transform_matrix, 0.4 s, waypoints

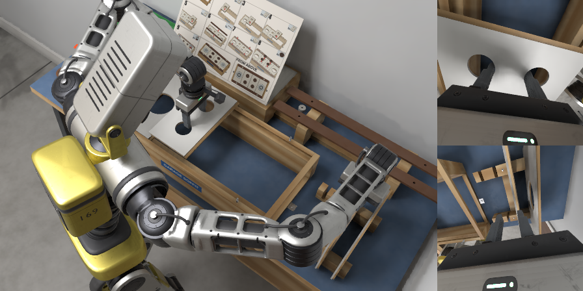R 529 -364 1051, -3 7 -100, 31 -95 -7, 31. L 364 140 990, 4 1 -100, -95 -31 -4, 62. Base. Camera -160 -691 2208, 35 47 -81, 83 -56 3
right matrix: 0.949 0.315 -0.027 0.529 0.316 -0.946 0.067 -0.364 -0.004 -0.073 -0.997 1.051; gripper: 0.031
left matrix: 0.311 -0.950 0.038 0.364 -0.950 -0.311 0.010 0.140 0.003 -0.039 -0.999 0.990; gripper: 0.062
base: 0.000 0.000 0.000

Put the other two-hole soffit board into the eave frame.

right matrix: 0.949 0.316 -0.005 0.534 0.316 -0.949 0.019 -0.378 0.002 -0.020 -1.000 1.045
left matrix: 0.311 -0.950 0.038 0.363 -0.950 -0.311 0.009 0.140 0.003 -0.039 -0.999 0.990; gripper: 0.053
